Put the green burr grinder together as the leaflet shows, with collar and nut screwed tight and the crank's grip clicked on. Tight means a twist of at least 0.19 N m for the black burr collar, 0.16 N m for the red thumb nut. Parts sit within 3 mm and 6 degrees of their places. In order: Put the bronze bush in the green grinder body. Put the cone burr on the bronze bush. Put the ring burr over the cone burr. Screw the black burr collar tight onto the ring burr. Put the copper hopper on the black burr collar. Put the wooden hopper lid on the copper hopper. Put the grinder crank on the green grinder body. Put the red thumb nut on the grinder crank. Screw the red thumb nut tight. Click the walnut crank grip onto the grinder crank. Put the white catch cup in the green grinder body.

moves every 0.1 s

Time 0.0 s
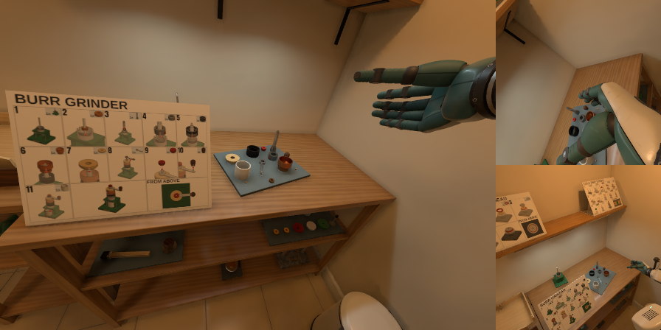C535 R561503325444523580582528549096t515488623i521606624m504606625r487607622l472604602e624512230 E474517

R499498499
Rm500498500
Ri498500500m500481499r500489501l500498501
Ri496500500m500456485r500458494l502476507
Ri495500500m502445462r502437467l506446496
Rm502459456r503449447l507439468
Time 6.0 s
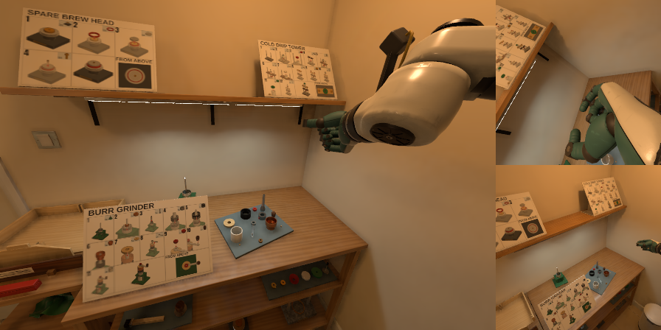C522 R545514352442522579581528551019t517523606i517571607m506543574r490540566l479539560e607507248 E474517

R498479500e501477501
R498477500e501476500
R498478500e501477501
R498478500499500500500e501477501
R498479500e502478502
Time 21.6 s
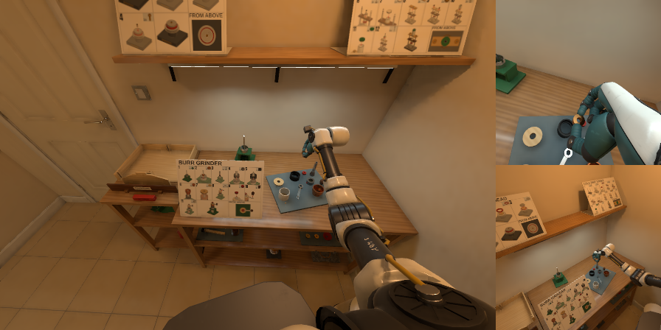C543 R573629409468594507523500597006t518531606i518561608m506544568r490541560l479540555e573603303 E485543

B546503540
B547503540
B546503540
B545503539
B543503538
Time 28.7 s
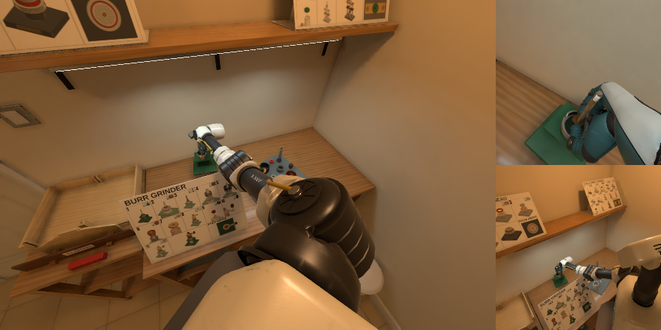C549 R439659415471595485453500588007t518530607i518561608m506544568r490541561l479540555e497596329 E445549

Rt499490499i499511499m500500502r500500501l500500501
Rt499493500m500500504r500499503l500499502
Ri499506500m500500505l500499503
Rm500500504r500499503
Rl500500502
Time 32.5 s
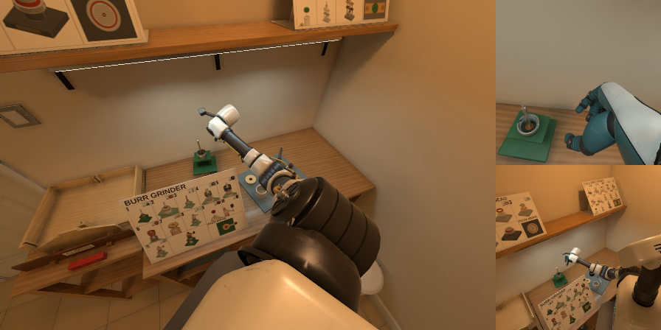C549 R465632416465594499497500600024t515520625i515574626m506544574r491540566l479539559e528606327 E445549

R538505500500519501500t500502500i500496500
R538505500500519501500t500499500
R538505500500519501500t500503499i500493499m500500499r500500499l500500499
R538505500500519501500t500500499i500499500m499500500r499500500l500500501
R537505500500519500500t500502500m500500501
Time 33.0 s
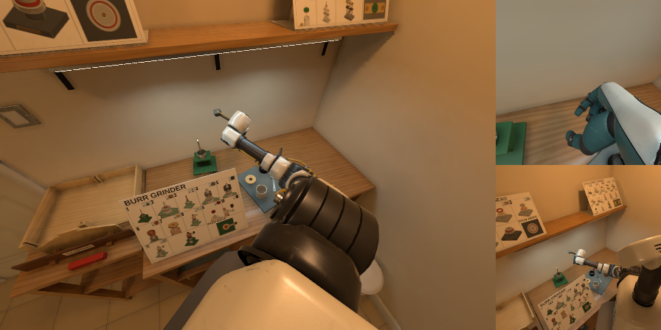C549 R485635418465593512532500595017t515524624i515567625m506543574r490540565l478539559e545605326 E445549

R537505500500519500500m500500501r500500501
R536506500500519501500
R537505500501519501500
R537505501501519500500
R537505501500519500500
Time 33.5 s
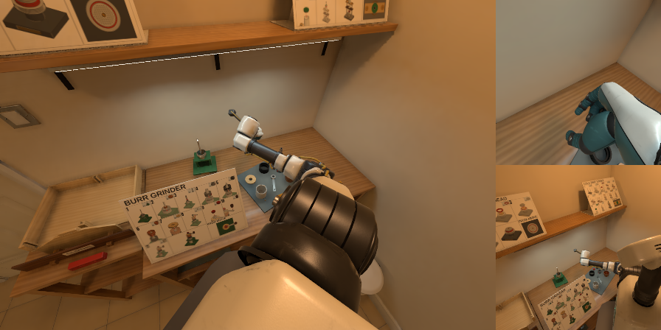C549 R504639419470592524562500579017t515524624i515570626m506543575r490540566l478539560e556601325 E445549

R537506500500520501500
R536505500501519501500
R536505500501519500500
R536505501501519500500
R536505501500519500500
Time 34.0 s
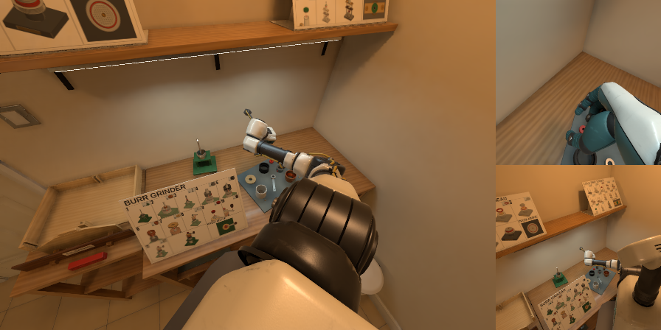C549 R526643420480591535587500550017t515524624i515570626m506543575r490540566l478539560e562597325 E445549

R536505501500519500500
R536505501501519500500
R536505501501519500500
R536505500501519500500
R534506500501518500500
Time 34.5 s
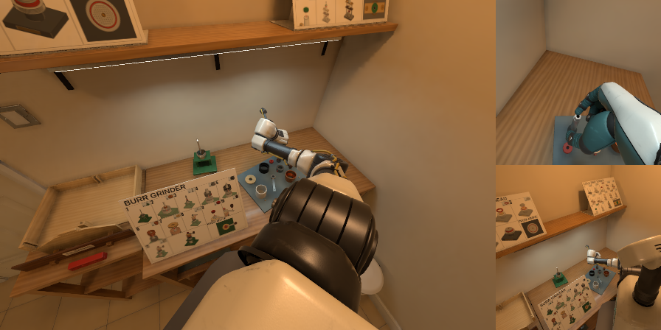C549 R545646422492591541598501518017t515524624i515570626m506543575r490540566l478539560e564594326 E445549

R528511500501515499500
R520516500500511499500
R510518499500507500500
R503516499
R500509499
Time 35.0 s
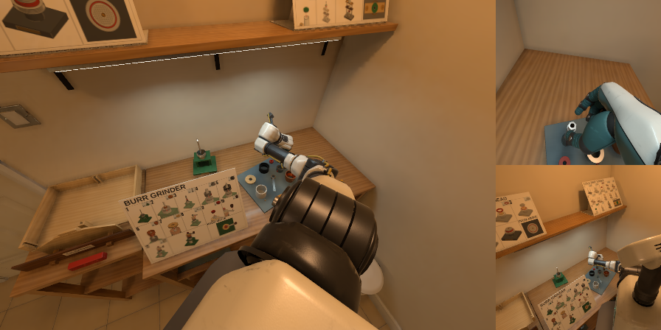C549 R553655422498591542600501504017t515524624i515570626m506543575r490540566l478539560e558599325 E445549

R500502499
hold
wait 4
R499497499
hold
hold
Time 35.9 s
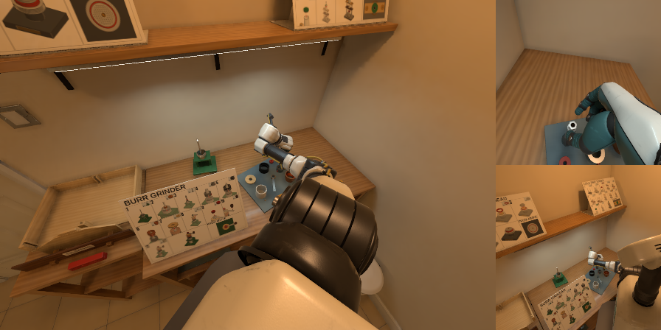C549 R553655422498591542600500504017t515524624i515570626m506543575r490540566l478539560e557600325 E445549

R499498499
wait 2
R500505499t500503499i500496499l501500499
R499512499t500508498i500492498m500500498r500500498l501500498
R499517499t500503500i500497500m500500499r500500499l500500499
R499517499t500505499i500495499m500500498r500500498l500500499
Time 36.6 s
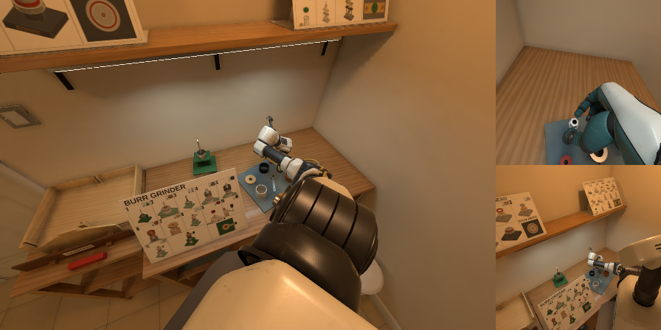C549 R553660423498591542600501504009t515529623i516564624m506543573r490540565l479539559e553603325 E445549

R500515499t500497501i500504501m500500501r500500501l500500501
R499512499t500497501
R499507499i499504501
hold
hold
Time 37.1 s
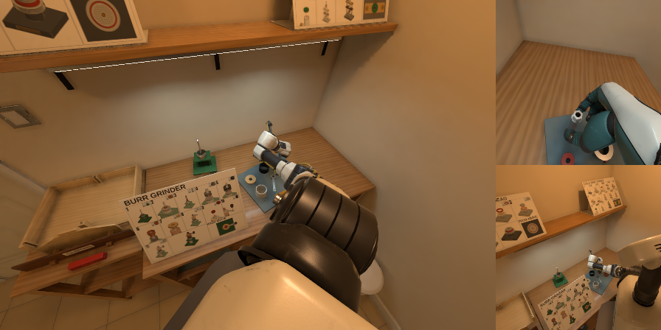C549 R552666423498591542600501504014t515526624i515568626m506543574r490540566l479539560e548605324 E445549

Rt500506500i500494500
hold
Rt500506500i501494500
Rt500505500i501494500
Rt500504500i500498500
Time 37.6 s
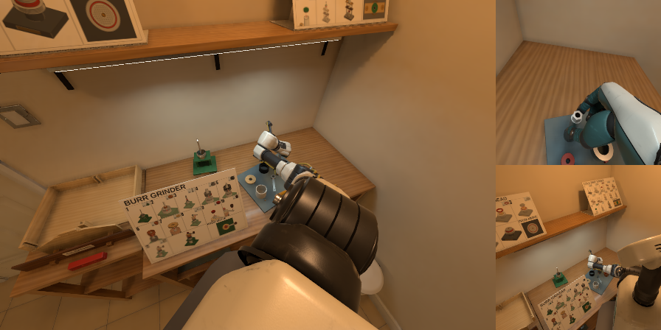C549 R553666423498591542600500504005t515532625i516562626m506543574r490540566l479539560e548605324 E445549

Rt500503499i500496499
Rt500508497i501490496m500500498r500500498l500500498
Rt501512496i502485495m500500497r500500497
Rt501514495i502485495m500500497l501500497
Rt501515495m500500497r500500497
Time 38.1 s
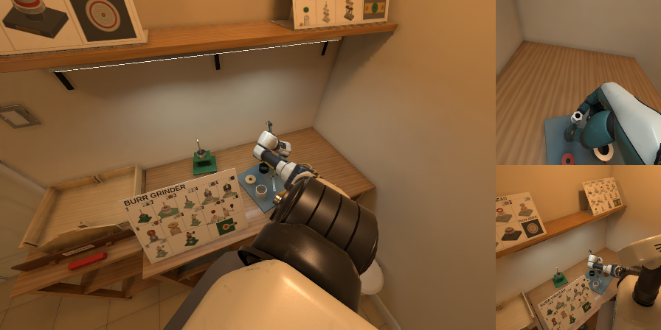C549 R553666423498591542600500504004t515533624i515560625m506544571r490540563l479539557e548605324 E445549

Rm500500497r500500497l501501498
Rt502514496m500500497l500500498
Rm500500497r500500497l500500498
hold
Rm500500497r500501497l500501498
hold
R500493498m500500497l500501498
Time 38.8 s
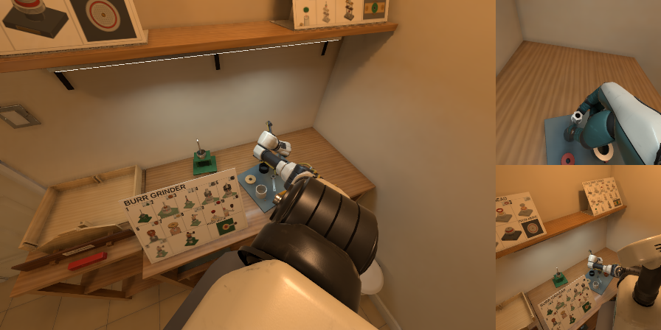C549 R552666423498591542600500504004t515533624i515560626m507544566r491541558l479540553e548606324 E445549

R500485498r499501498l500501498
R500477499
R500473499m500501498r499501499l500501499
R499471499
R498471498500499500500
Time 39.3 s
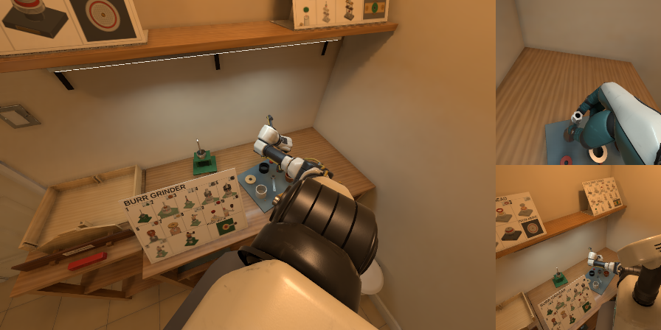C549 R552656423498591542600500504004t515533624i515560626m507545563r490542556l478542551e556601325 E445549

R490474496500496500500
R478478493500492500500
R466480490500488500500
R457480489500486500500
R451479489500485500500
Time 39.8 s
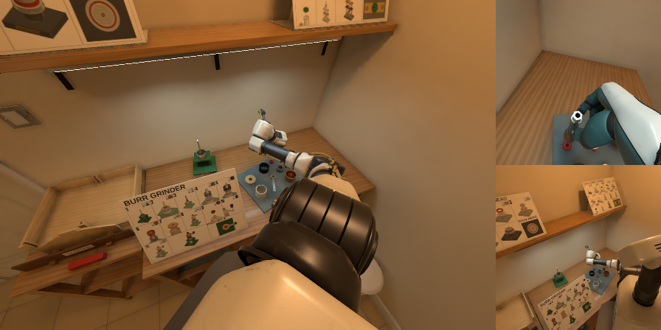C549 R539646419492590542598500520004t515533624i515560626m507545562r490542556l478542551e562597325 E445549

R448480490500486500500
R448480492500486500500
R448480493500488500500
R448479493500489500500
R448479494500490500500
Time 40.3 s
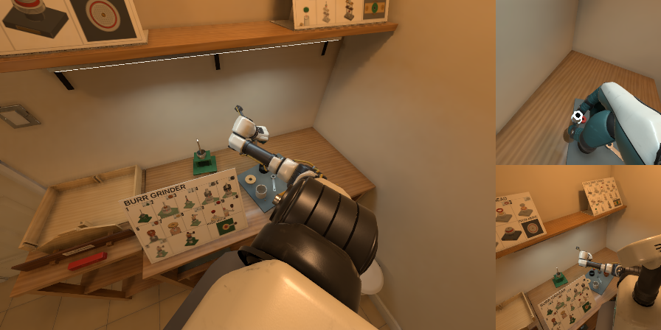C549 R515637416483591539592500540004t515533624i515560626m507545562r490542556l478542551e549606324 E445549

R449479495500491500500
R448479496500492500500
R449479497500493500500
R448478497501493500500
R449478497501494500500
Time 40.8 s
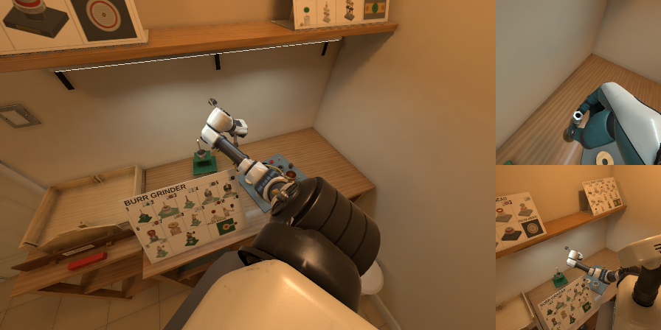C549 R486626414478591535584500554004t515533624i515560626m507545562r490542556l478542551e522611323 E445549

R448478497500494501500
R449478498500495501500
R449478499501496500500
R449478499501497500500
R449477499500497500500
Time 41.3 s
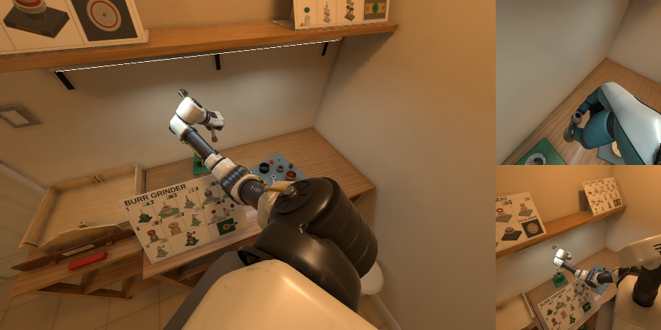C549 R459616413475591533579500561004t515533624i515560626m507545562r490542556l478542551e495604321 E445549

R452479499500497500500
R457483499501497501500
R468492499501498501500
R483503499
R495508498
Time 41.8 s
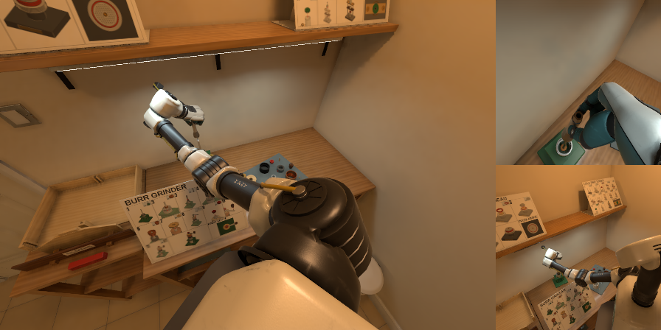C549 R440611414473591532577500564004t515533624i515560626m507545562r490542556l478542551e480592320 E445549

R500505498
hold
hold
hold
hold
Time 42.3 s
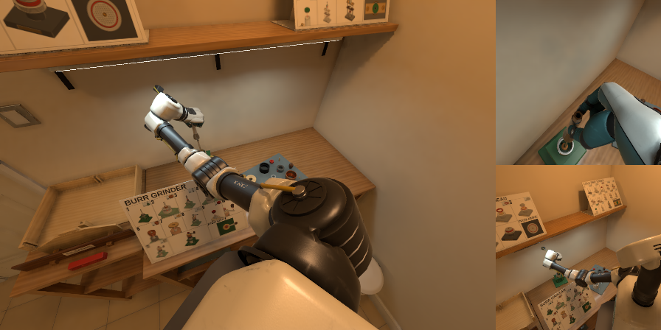C549 R440613414473591533577500564004t515533624i515560626m507545562r490542556l478542551e480593320 E445549

hold
hold
R501497498
hold
hold
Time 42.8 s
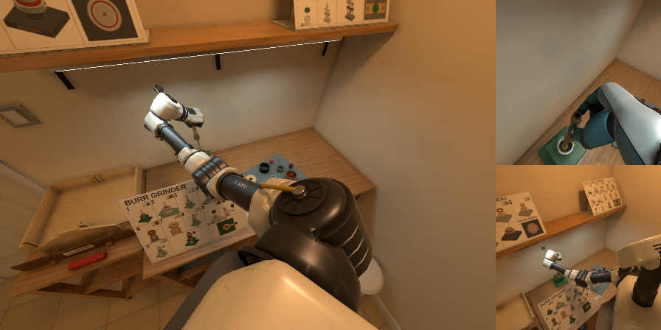C549 R440613414473591533577500564004t515533624i515560626m507545562r490542556l478542551e480593320 E445549

R500499499
R499499500500500499500
hold
R500497499
hold
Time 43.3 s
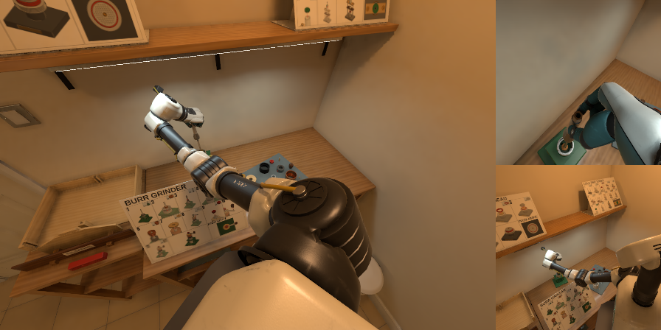C549 R440614414474591532577499564004t515533624i515560626m507545562r490542556l478542551e480592320 E445549

hold
R501499498
R501500498
R500502499
R500502499
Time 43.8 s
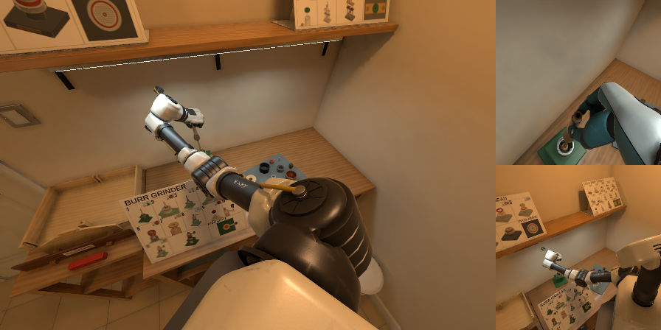C549 R440614414474591532577500564004t515533624i515560626m507545562r490542556l478542551e480593320 E445549

R500503498
R501502498
R501503498
R501502498
R500502498
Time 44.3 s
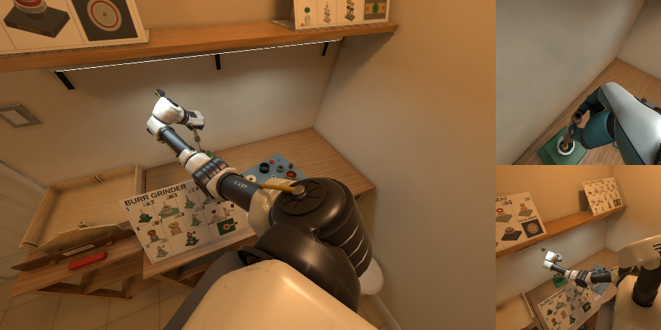C549 R440618414474591532577499564004t515533624i515560626m507545562r490542556l478542551e480594319 E445549

hold
hold
hold
R501500498
R501507498
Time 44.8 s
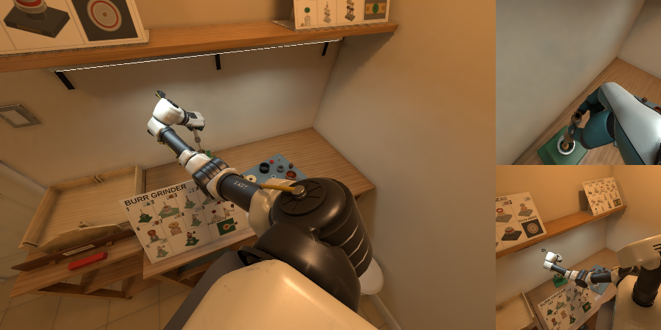C549 R440619414474591532577500564004t515533624i515560626m507545562r490542556l478542551e480594319 E445549

R501516498
R500521498
R500525498
R500527498
R500527498
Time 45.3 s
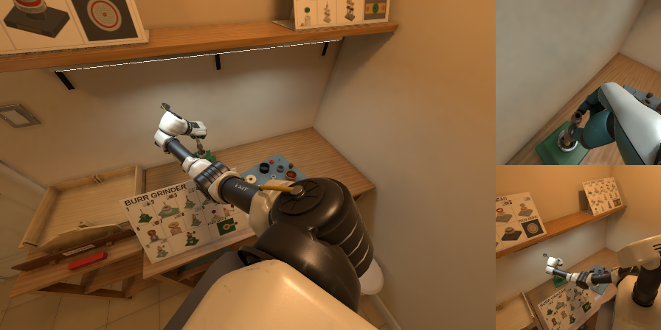C549 R440632414474591532577499564004t515533624i515561626m507545562r490542556l478542551e481596318 E445549

R500527498
R500524498
R500518498
R500512498
R501509498
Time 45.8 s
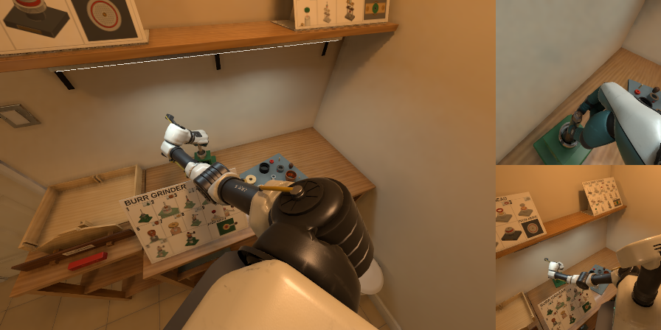C549 R439644414474591532577499564004t515534624i515561626m507545562r490542556l478542551e481597317 E445549

R500505498
R500501498
hold
hold
Rt500507498i501492498
Rt501500500i500499500
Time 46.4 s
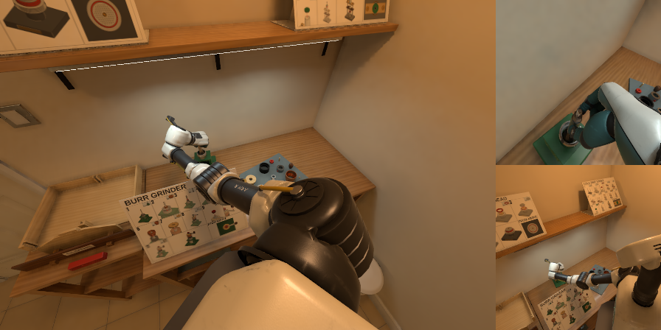C549 R439645414474591532577500564004t515534624i515562626m507545562r490542556l478542551e481596317 E445549

Rt500498500i500502500
Rt501496500i500504500
Rt500490500i500509499m500500502r500499502l500499501
Ri500509499m500497504r501497503l500500503
R501499499i500505499m500499507r500499506l500499504
